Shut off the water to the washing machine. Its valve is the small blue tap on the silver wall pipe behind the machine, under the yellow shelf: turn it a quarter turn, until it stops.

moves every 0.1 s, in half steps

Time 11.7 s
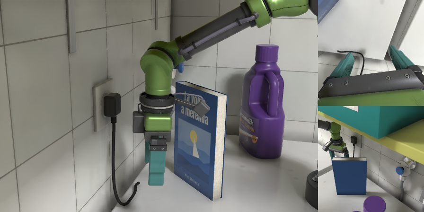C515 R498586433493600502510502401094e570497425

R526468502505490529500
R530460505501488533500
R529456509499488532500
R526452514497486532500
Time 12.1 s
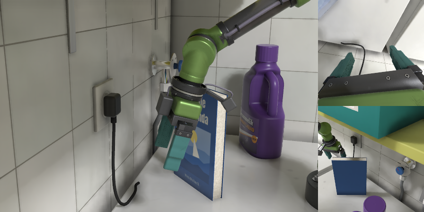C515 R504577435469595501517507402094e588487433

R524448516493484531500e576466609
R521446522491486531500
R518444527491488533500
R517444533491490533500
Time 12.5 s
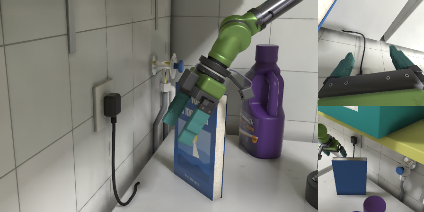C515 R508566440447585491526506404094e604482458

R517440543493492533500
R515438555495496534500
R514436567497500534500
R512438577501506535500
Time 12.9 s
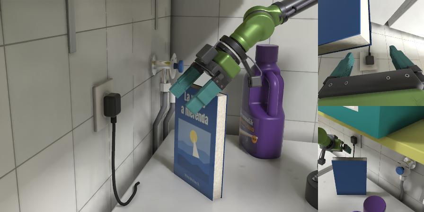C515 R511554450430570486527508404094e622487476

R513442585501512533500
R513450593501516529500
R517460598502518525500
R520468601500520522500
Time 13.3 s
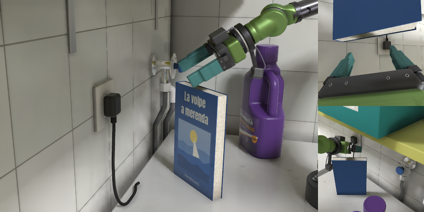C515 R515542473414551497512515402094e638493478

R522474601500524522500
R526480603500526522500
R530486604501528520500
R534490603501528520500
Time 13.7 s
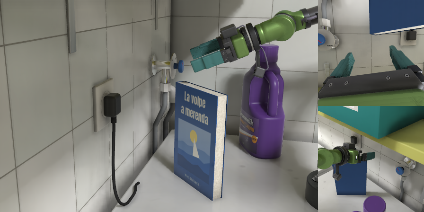C515 R521538495408537514491515402094e647496473

R534494603499530518500
R534500601499532516500
R533506598499534516500
R525510585500530514500
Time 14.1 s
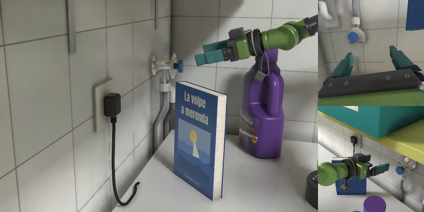C515 R528538516410525536466512407094e645493465

R512512567498524512500
R504508541499514506500
R501504516500506502500
hold
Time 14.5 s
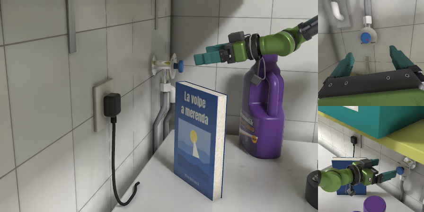C515 R529540523412522543458510410094e638489464

hold
R498500502500500500466
R490506511498500502500
R480512523495500503500
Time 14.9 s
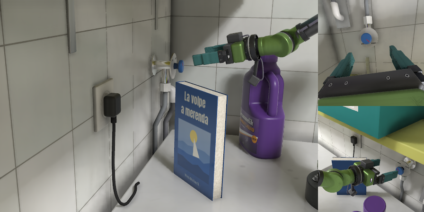C515 R528541525412522543458508410094e636489465

R470522534495500503500
R463526539495500503500e438490547
R458530534493498503500e437496549
R457530528e444502548
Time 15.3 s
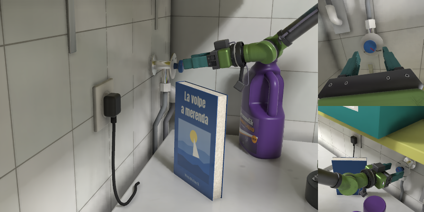C515 R520546532411521541459504409060e624487474

R462526520498500502500
R469518513498502500460
R483510507498502500460
R493506503500500500460
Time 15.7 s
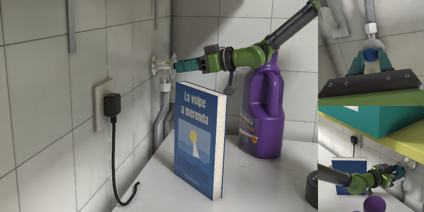C515 R515549535411521542458503409037e618488481

R498504502500500500490
R498504502500500500490
R498504502500500498490
hold
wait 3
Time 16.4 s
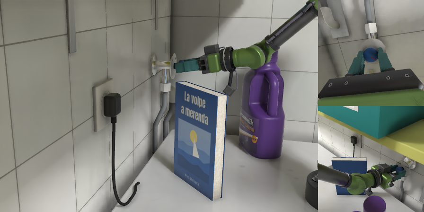C515 R515549535412521542458503409037e618488481

R498504502469506513500
R498504502439512527500
R498504502413522539500
R498504502400528543500
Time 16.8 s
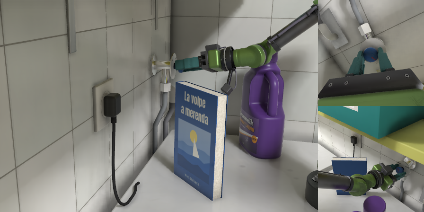C515 R515549535410520539456464417037e626494489

R498504502394530544500
R498504500394530542500e524528528
R498504500396528542500e520528528
R498504500400524543500e523536532
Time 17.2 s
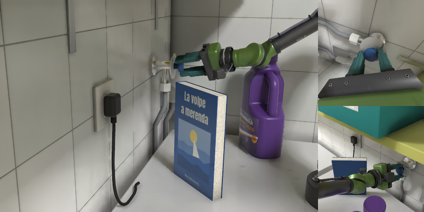C515 R515549535412521542466409475037e632500497

R498504500417518537500
R498504500440514533500
R498502500468508525500
R498502500487504516500
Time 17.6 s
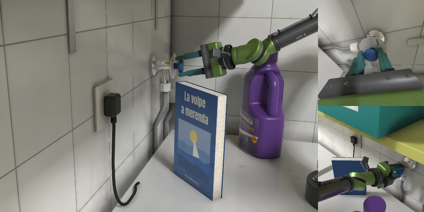C515 R514549535412524541481403517037e635503499

hold
R500502500490502513500
hold
hold
R500502500490502511516
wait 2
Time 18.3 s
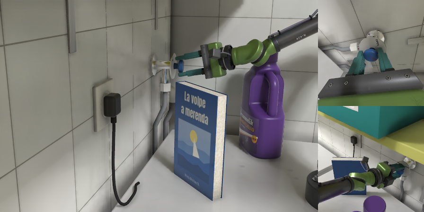C515 R515550535412524541482403519042e635504499

hold
hold
hold
R502498498499500504540
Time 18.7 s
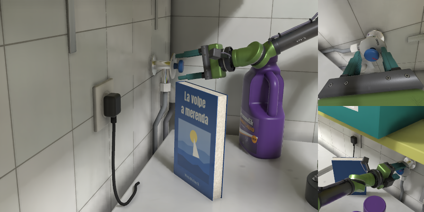C515 R514550535411522541486403521060e636506502

R511494484500500502540
R520486465500500502527
R531466448
R536452439
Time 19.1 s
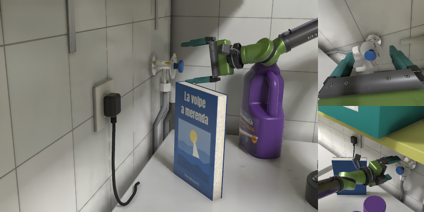C515 R520544527411521541488403522094e641504495

R531456446
R521466459
R510480477
R503494492
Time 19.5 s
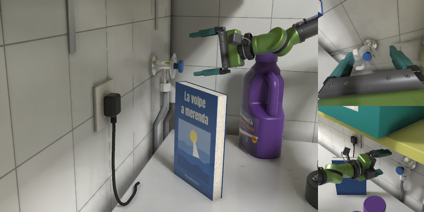C515 R523538519411521541487403522094e646499482

hold
hold
hold
hold
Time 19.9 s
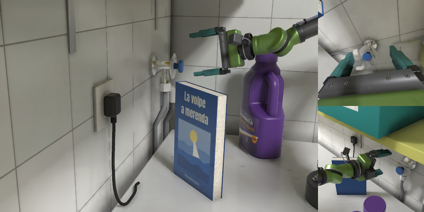C515 R523539519411521541487403522094e646499482

hold
hold
hold
hold
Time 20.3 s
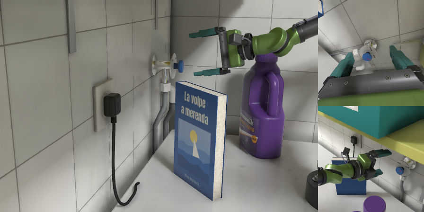C515 R523539519411521541487403522094e646499482

hold
hold
hold
hold
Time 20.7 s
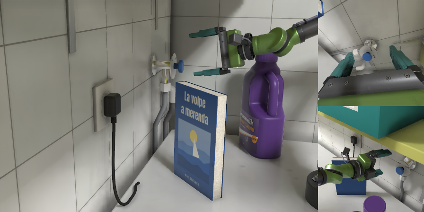C515 R523539519411521541487403522094e646499482

hold
hold
hold
hold
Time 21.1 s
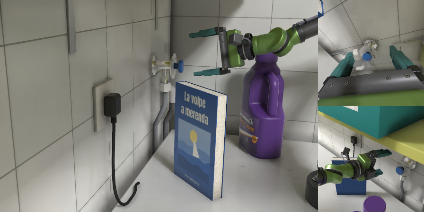C515 R523539519411521541487403522094e646499482

done
